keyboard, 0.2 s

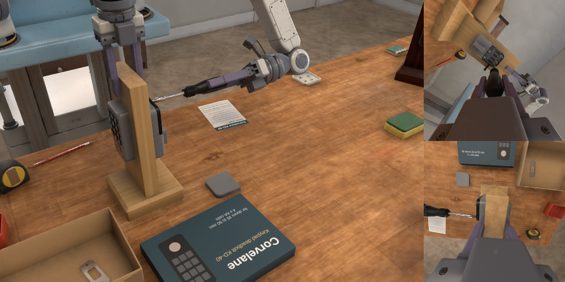R -165 365 667, 0 100 0, -85 0 -53, 35. L -8 428 779, -86 0 -51, 36 -70 -61, 33. Camera 649, 0 60 80, 100 1 0

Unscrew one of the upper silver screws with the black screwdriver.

R> x10 L> r2 s1 k19 l12 x10
